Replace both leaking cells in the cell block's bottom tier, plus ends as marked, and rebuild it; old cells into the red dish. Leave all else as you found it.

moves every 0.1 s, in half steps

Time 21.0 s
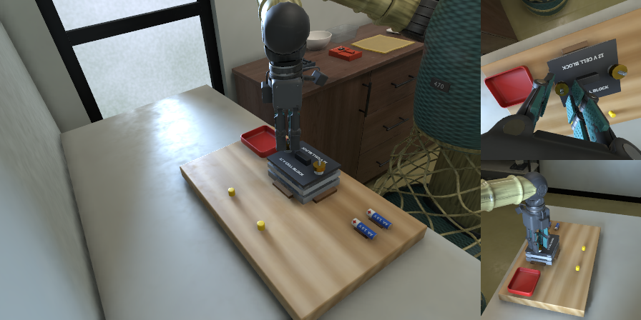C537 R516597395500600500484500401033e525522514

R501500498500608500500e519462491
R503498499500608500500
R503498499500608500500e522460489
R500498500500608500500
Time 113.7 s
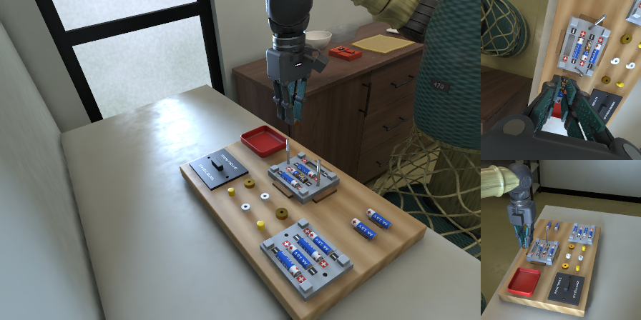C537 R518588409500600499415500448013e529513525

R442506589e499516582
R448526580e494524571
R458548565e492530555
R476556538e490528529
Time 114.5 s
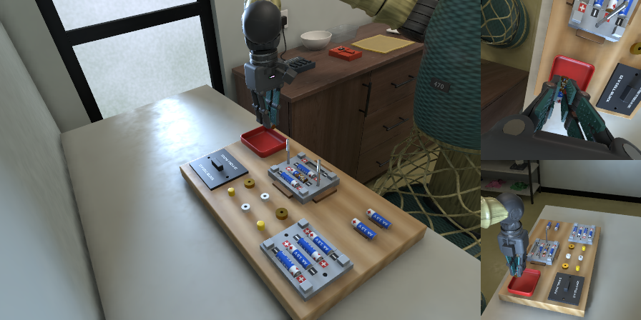C537 R507600426500600500415500448013e527520542

hold
hold
hold
hold
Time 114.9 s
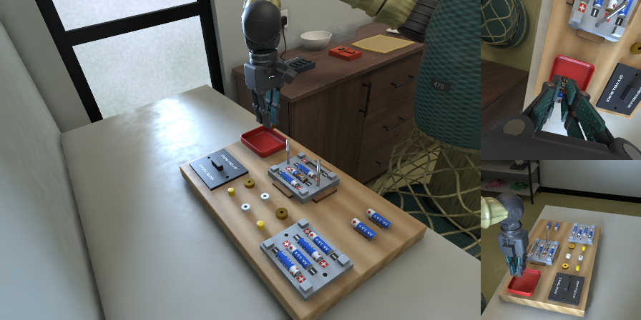C537 R507600426500600500415500448013e527520542

hold
hold
hold
hold
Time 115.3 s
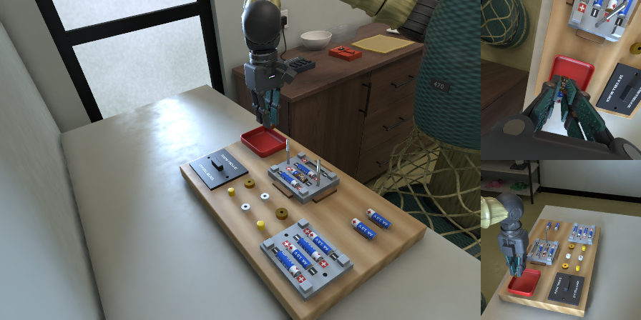C537 R507600426500600500415500448013e527520542

hold
hold
R502522496
R502544494
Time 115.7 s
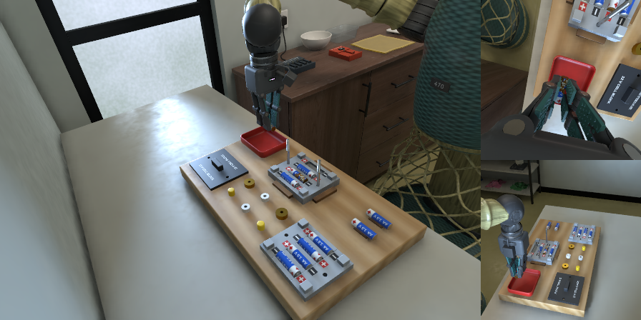C537 R508604425500600500415500448013e527521542

R500548496e490522494
R498536499e491520496
R502528501e494514500
R502522501500500500510
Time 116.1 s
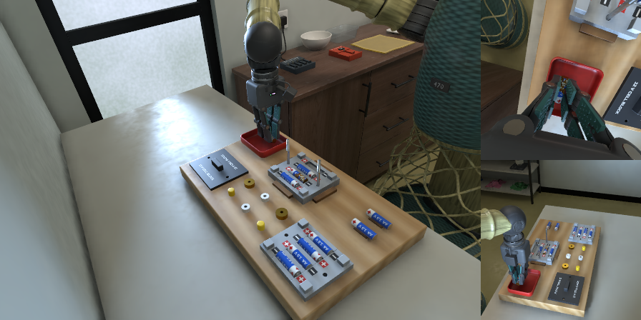C537 R508611425500600500415500448013e525525541

R500512500500500500505
hold
hold
hold
hold
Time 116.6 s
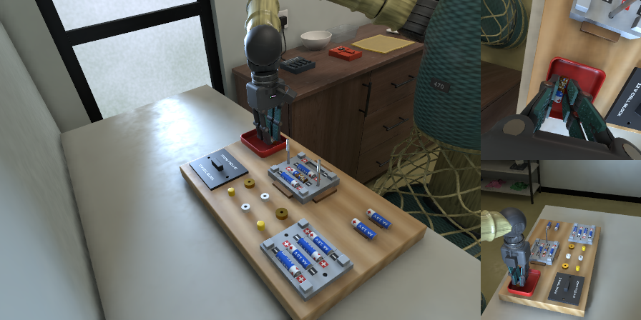C537 R508612425500600500415500448018e525525541

R500466500
R502432496500500500497e513472505
R508408486e515466495
R513410469e514464477
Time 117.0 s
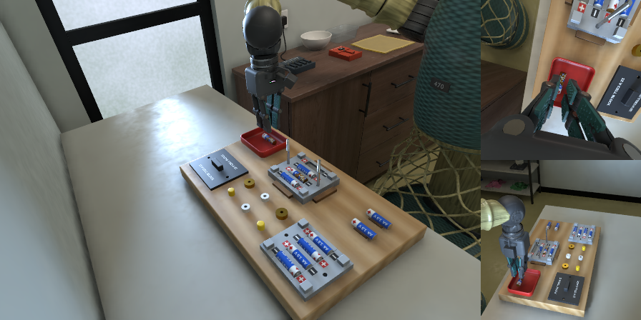C537 R508600424500600500415500448015e527520541

R519432439e509466445
R528464410e502476416
R533488394e500486400
R533498394e501494399
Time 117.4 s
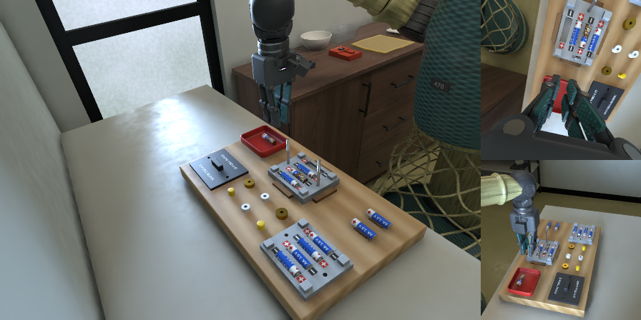C537 R513590407500600500415500448015e528515525

R534500397e502500401
R531502403e506500405
R526504420e508500423
R520502441e506502444
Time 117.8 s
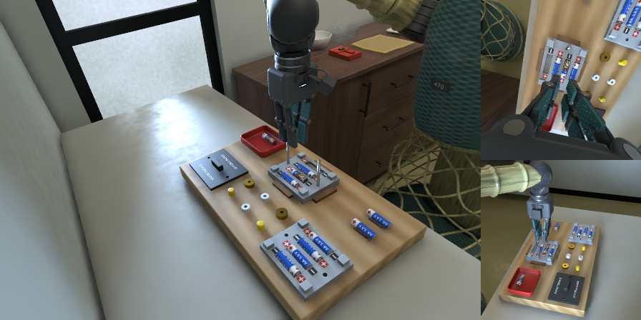C537 R519591386500600501414501448015e529515505

R510498470
hold
hold
hold
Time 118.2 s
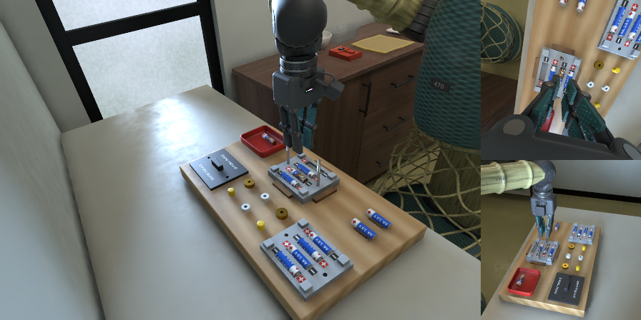C537 R520591383500600500415500448015e529515501

R500536500
R500570500e485530494
R500582500e483538493
R498570499e485534494
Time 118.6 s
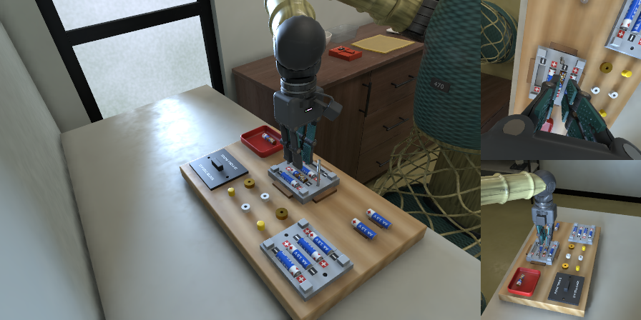C537 R520603382500600500414500448015e527520500

R502548501e492520494
R502528501
R500518500
R500514500
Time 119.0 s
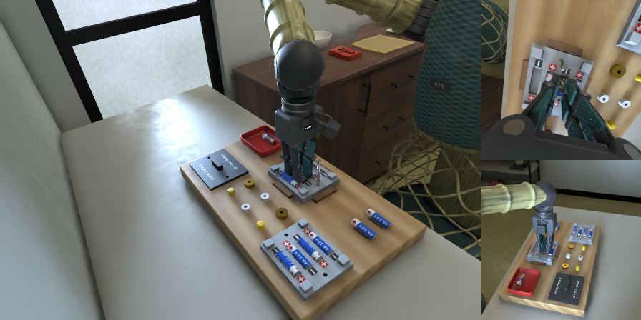C537 R521610383500600500415500448015e526523499

R500510500
hold
R500506500500500500494
hold
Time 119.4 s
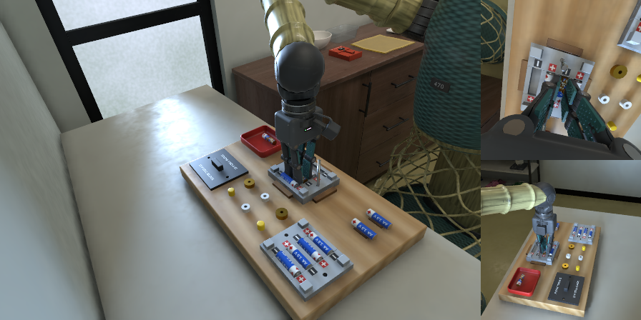C537 R521611383500600500415500448014e526523499

R500506500500500500494
hold
hold
hold
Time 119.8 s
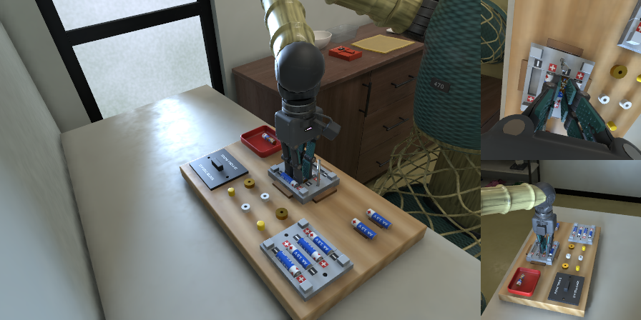C537 R521611383500600500415500448012e526523499

R500474500
R500440500e510478508
R499408502e513468512
R495402511e514464519
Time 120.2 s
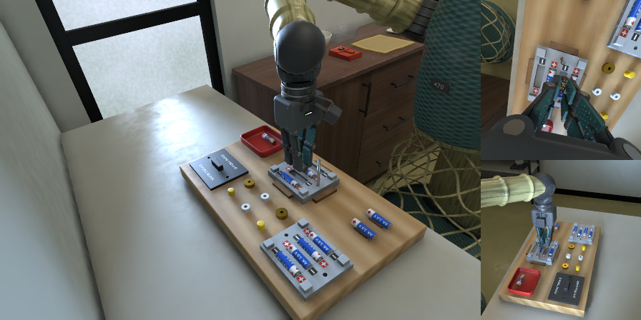C537 R520600383500600500415499448012e528519501

R480424539e509470542
R465454570e500484567
R453480589501500498500e494498584
R450494594e492504588
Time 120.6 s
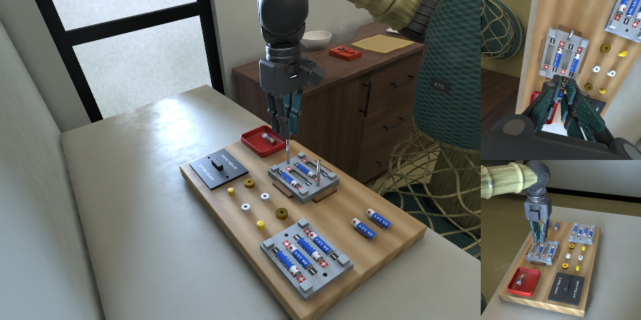C537 R514588396500600499415500448012e528514514

R450502594e494508588
R451506592e498510584
R455526583e496520574
R464546567e493528560
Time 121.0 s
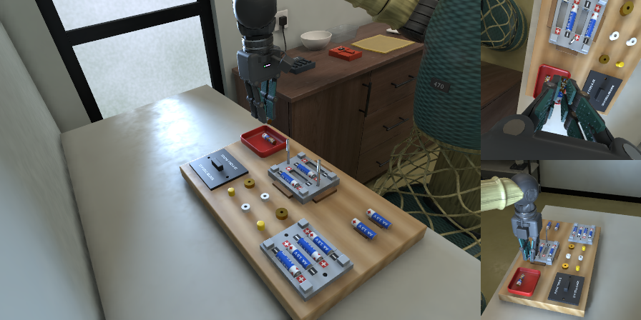C537 R504590415500600499415500448012e527517533

R480556539e491526533
R494550515e492520510
R499528502
hold
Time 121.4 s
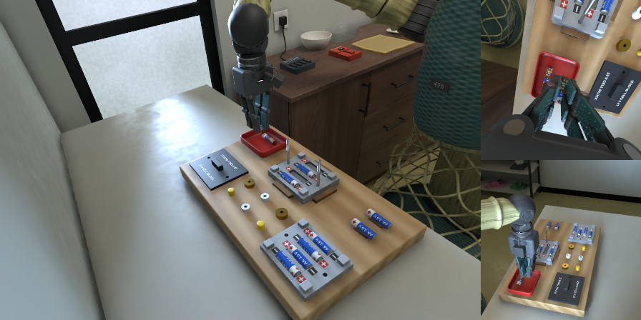C537 R501600421500600500415500448012e526522537

R500500500
hold
hold
hold
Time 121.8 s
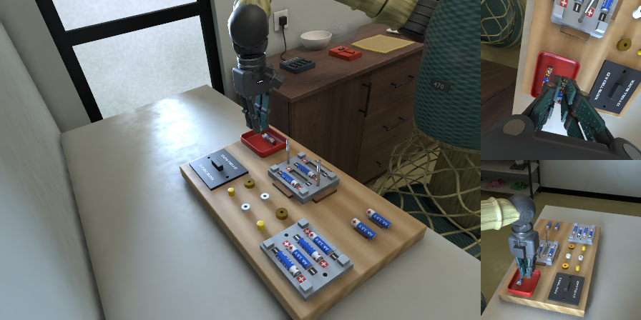C537 R501601421500600500415500448012e526522537

hold
hold
hold
hold
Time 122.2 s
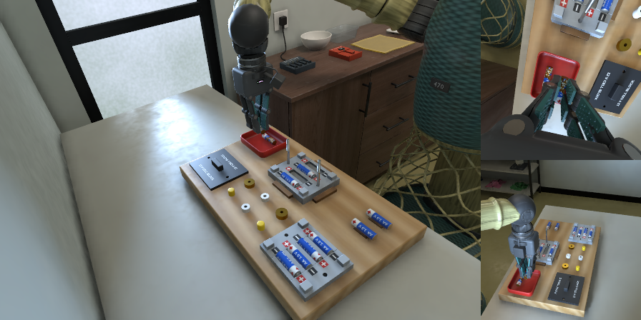C537 R501601421500600500415500448012e526522537

hold
hold
hold
R501522498500502500500
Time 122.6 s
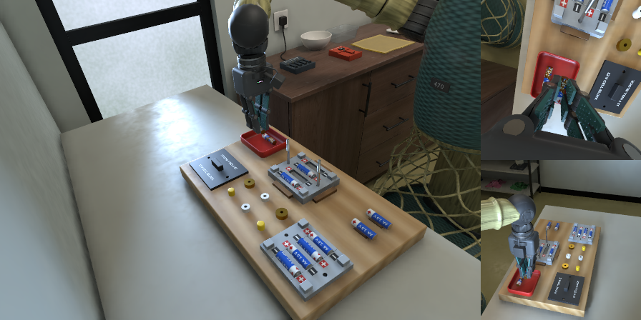C537 R501601421500600500415500448012e526522537

R501542498
R499548497500502500500e490522498
R500536500
R500528500
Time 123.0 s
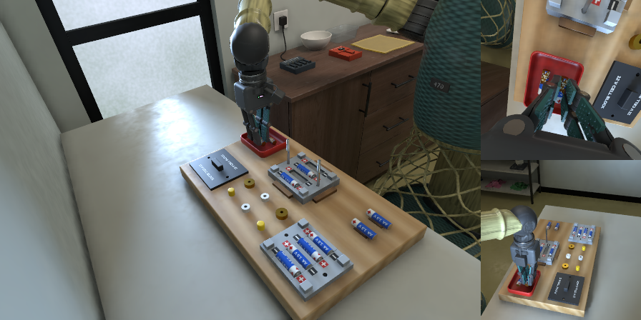C537 R501610421500600500414500449012e524526536

R500520500500500500510
R501512498500500500506
hold
hold
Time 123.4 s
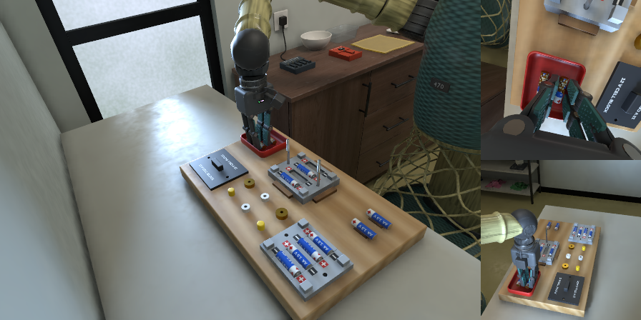C537 R501612421500600500414500449018e523526535

hold
hold
R500468500
R503436499e511476509
R508412492e514468503
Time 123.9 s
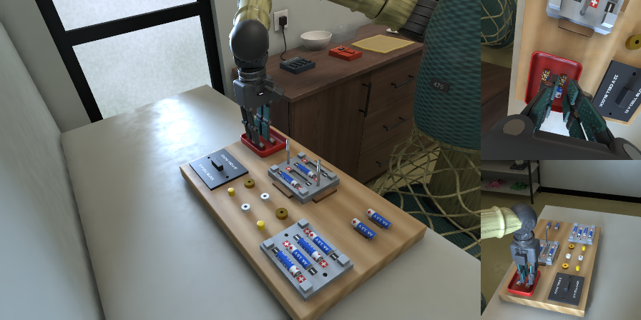C537 R501606421500600500414500449018e525524536

R514410482500500500516e516462492
R531426456e514464467
R551454434e510470444
R561480421e506478427
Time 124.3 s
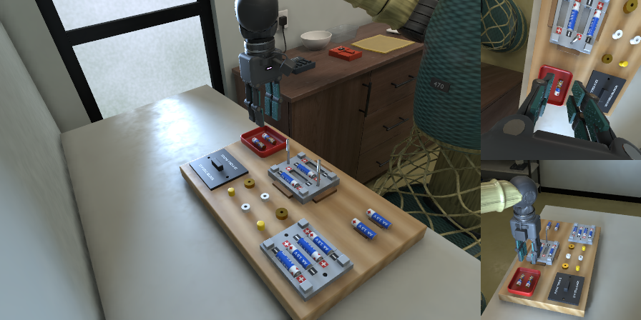C537 R507590412500600500414500449034e527516530

R563494416e506484422
R563500416e507488421
R563500416500498500500e509490419
R563500416e511492420
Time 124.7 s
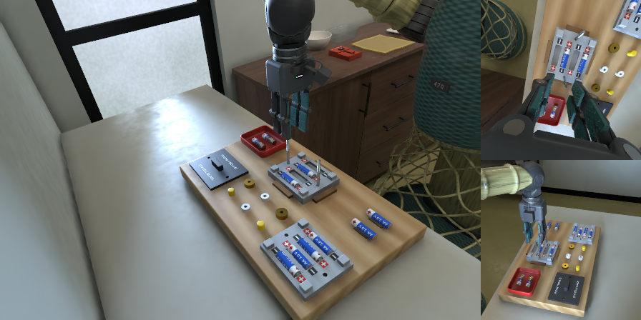C537 R520590394500600500414500449034e529513512

R563500416e514494419
R563500416e516494420
R563500416e519496417
R563500416e521498418
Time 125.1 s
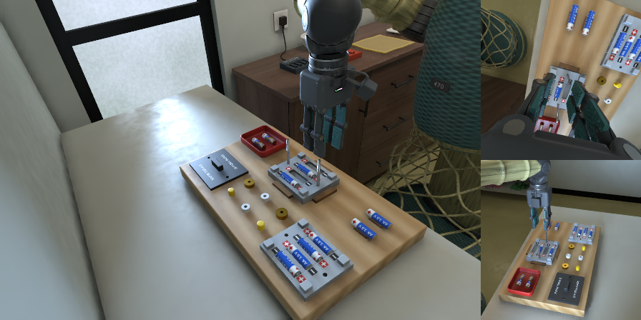C537 R534589375500600501414500449034e533512494

R565500416e525500419
R564500418e527502418
R561508419e528506421
R553530429e523514427
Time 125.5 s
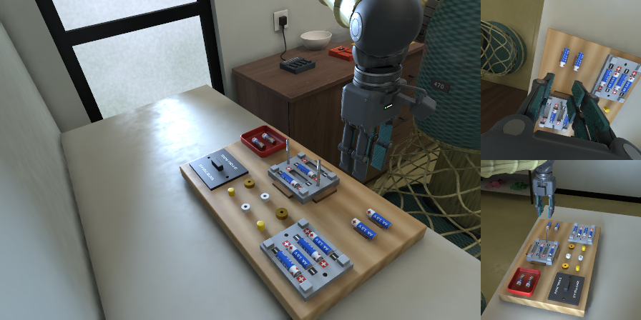C537 R547590357500600501414501449034e538512475

R541552443e514524439
R522558468e503528462
R509550489
R503530499
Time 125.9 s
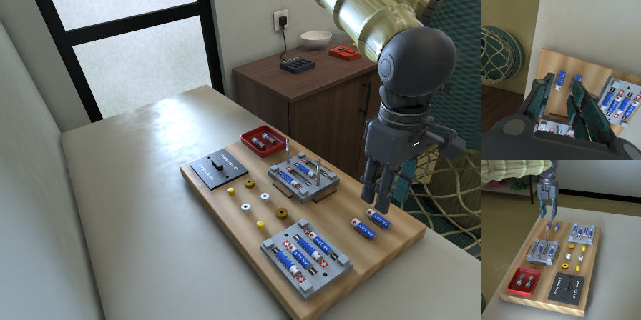C537 R553602349500600501414501448034e540518465

hold
hold
hold
hold
hold
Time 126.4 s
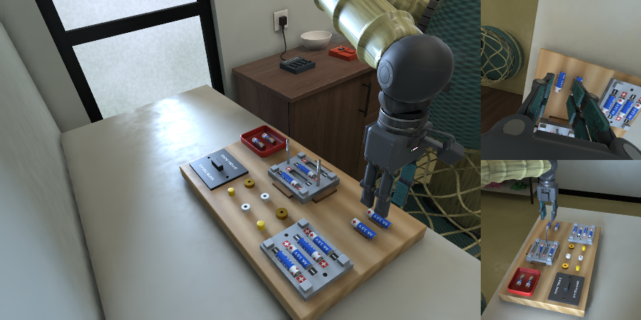C537 R553603349500600500414500448034e540518465

R501520503500498500490
R501540503
R499544502
R500536500e493518497
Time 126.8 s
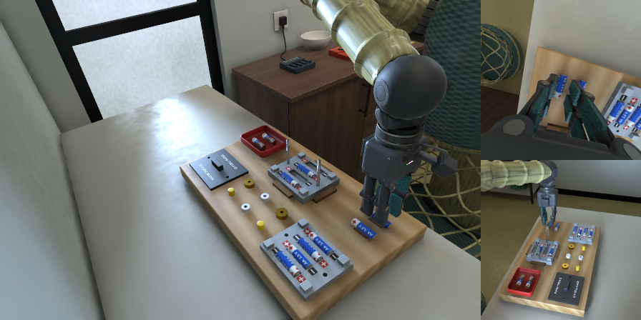C537 R553610349500600500415500448024e539520465

R502526501e492516499
R500520500e496510498
R500510500e498504499
hold
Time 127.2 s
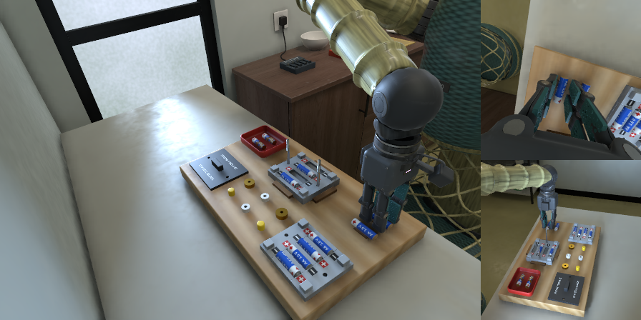C537 R553614349500600500415500448024e538523464

hold
R500500500500500500484
hold
hold
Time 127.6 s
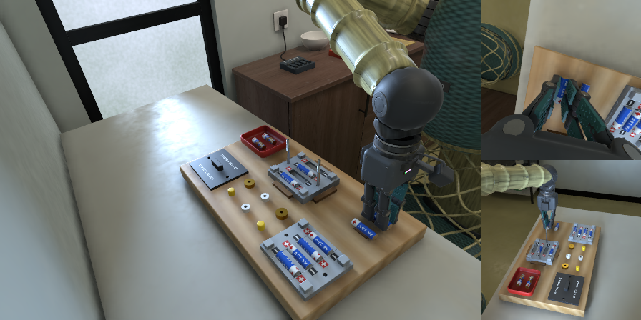C537 R553614349500600500415500448013e538523464

hold
hold
R500500500500500500495
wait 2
R500468500
R499434502e510470513
R500408506e511462522
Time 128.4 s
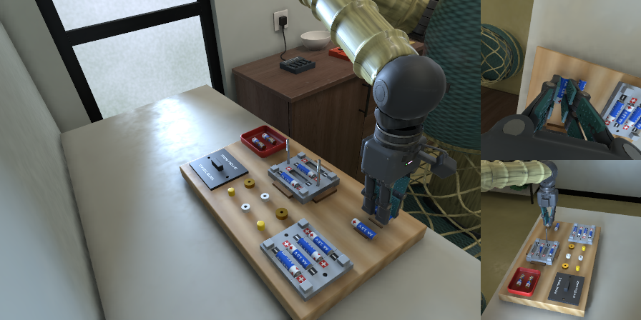C537 R553607349500600500415500448013e539519465

R494404515e508460529
R477420540500500500500e497464550
R462444566e484472571
R450472585e475484587
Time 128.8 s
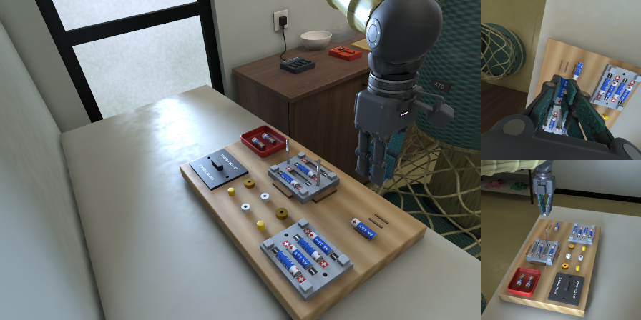C537 R549590358500600500415500448013e538512476

R446490590e472492590
R447500593e474498591
R448502591e476500590
R449508587e478506584
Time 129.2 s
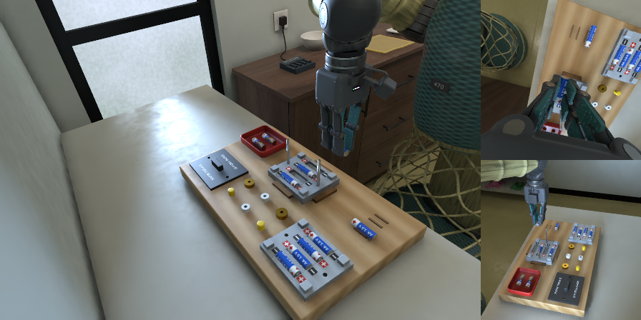C537 R537589378500600499415500448013e533511497

R454518576e480510574
R472534547e485514541
R491542518e489516511
R500530500
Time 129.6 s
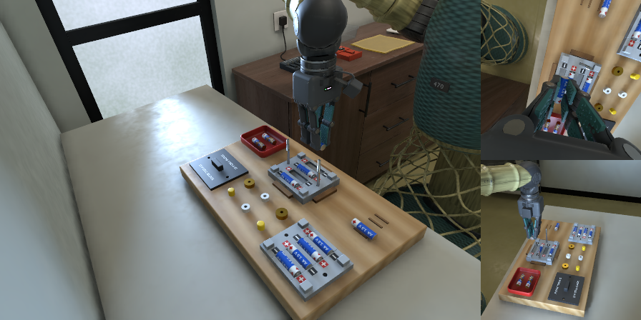C537 R531595389500600500415500448013e529514507

hold
hold
hold
R500524500507500505500
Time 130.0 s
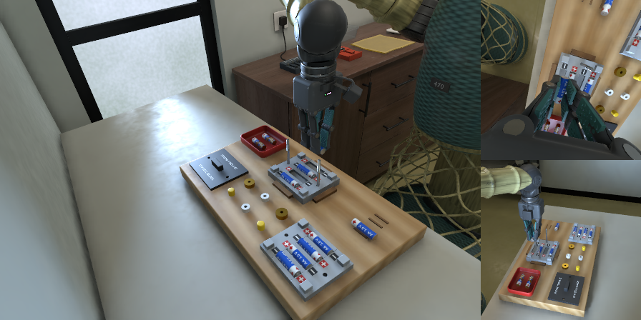C537 R531597389500600500415500448013e529514507

R502546501515500511500
R503552497517500511500e507502451
R502544496514500508500e504506458
R500532500508500506500e502508475
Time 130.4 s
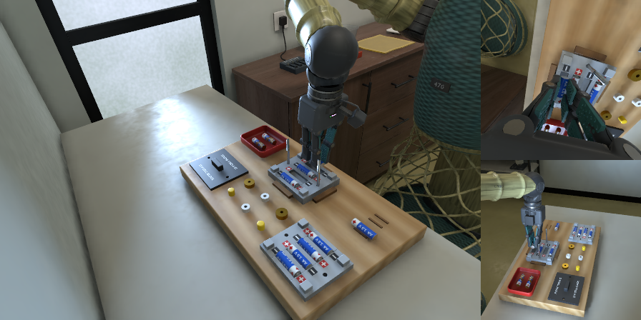C537 R531607389494599511415500448013e530514498

R500520500e500506489
R503510499
R503504497498500499500
R502504496492500494500
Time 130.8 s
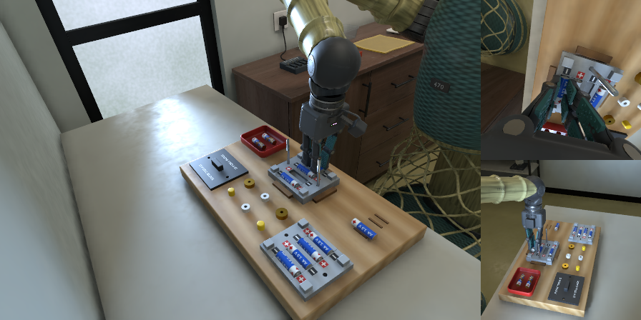C537 R531610388493599512415500448013e530515496

R500506500485500489500
R498506506483500489500
R498506504486500492500
hold
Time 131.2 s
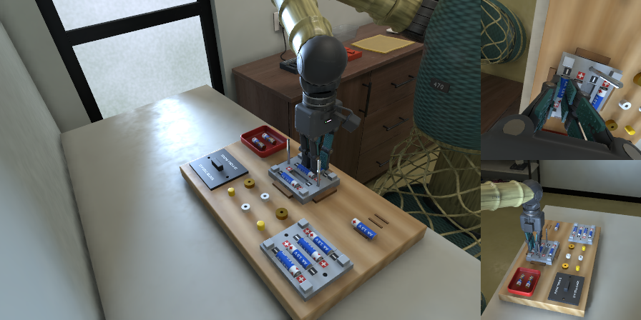C537 R531611389499600501415500448013e527519504

R499502497498500499500
hold
hold
hold
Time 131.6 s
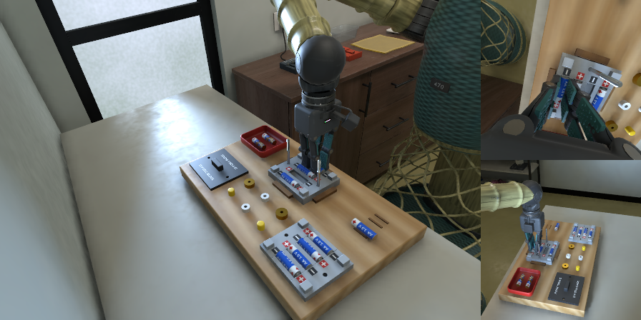C537 R531611389500600500415500448013e527519504

hold
R500500500
hold
hold
hold
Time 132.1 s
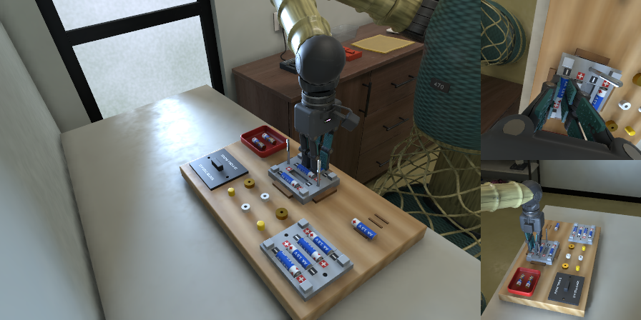C537 R531611389500600500415500448013e527519504

hold
hold
hold
hold
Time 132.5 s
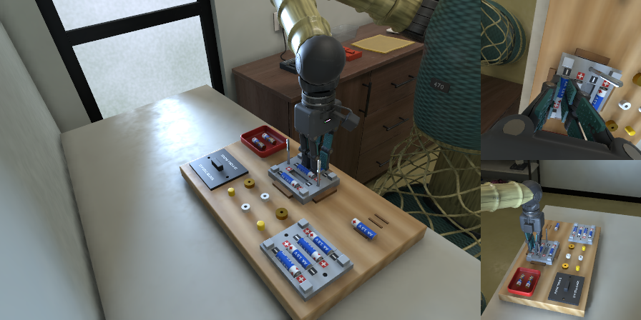C537 R531611389500600500415500448013e527519504

R500500500500500500510
hold
hold
R497502497
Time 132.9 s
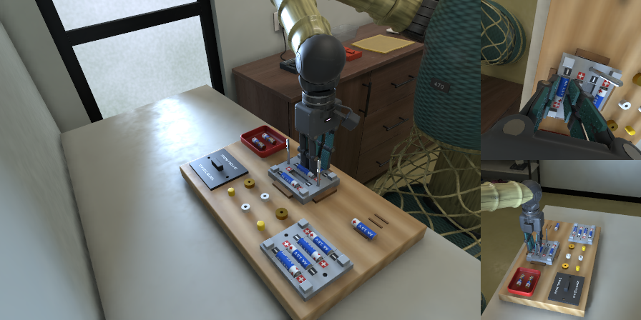C537 R531611389500600500415500448022e527519504

R499492497
R499462497500500500492
R499430497e513472510
R504406495e517466507
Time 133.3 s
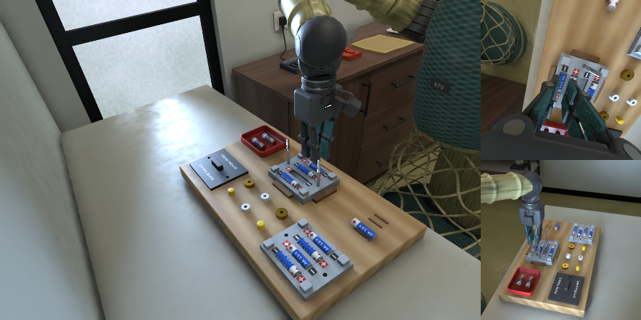C537 R531600388500600500415500448015e528516505

R508406480500500500519e520464493
R519434443e522476451
R530470411e522492414
R535492393e523502397
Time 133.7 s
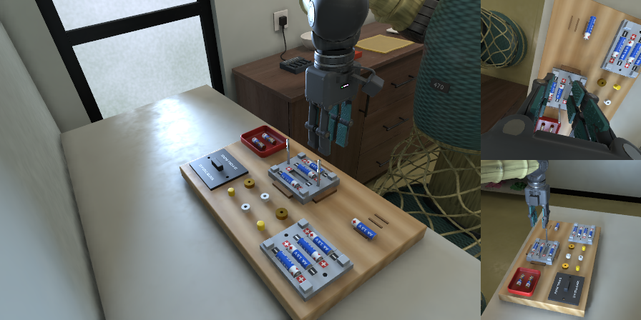C537 R535588375500600500415500448034e533511496

R536498392e524508393
R536502392e529514393
R534512395e529520397
R531538409e524528410
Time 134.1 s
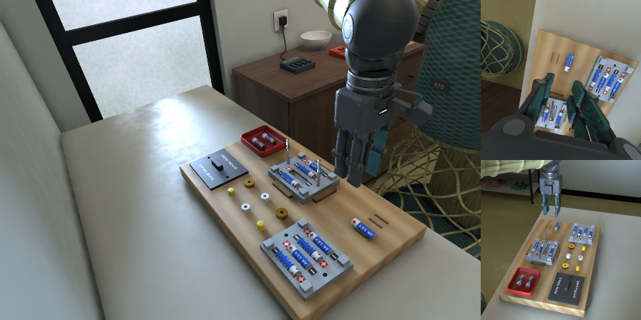C537 R542589352500600501415500448034e539514473

R523560429e514536428
R512568460e503536456
R503556486e494526482
R502532501
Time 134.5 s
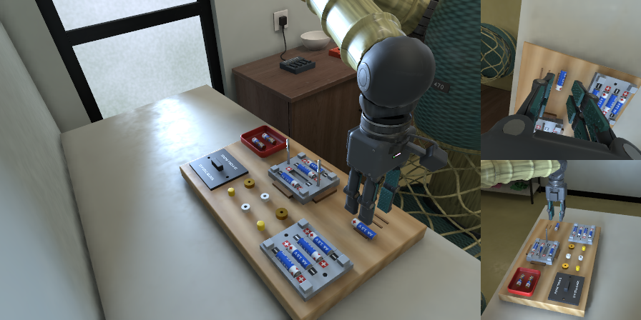C537 R545602344500600500415500448034e540520462

hold
R500500500
hold
R500504500500500500490
R498524499
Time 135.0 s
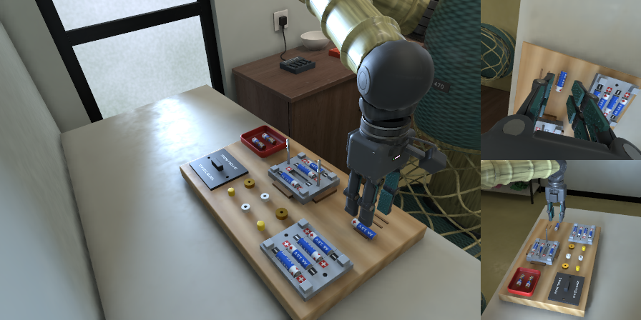C537 R545603344500600500415500448034e540521462

R499542497
R499542497
R500534500
R500526500e492520499
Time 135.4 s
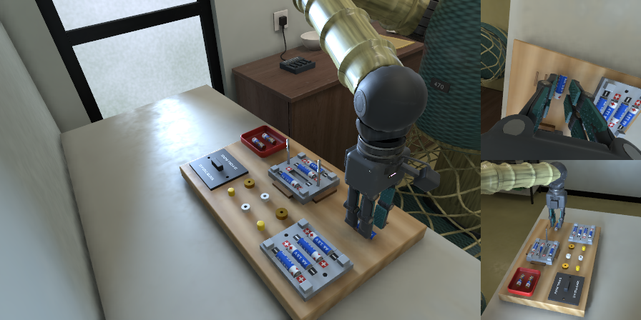C537 R545611344500600500415500448024e539524461

R500520500e494516500
hold
hold
R502498501500500500484
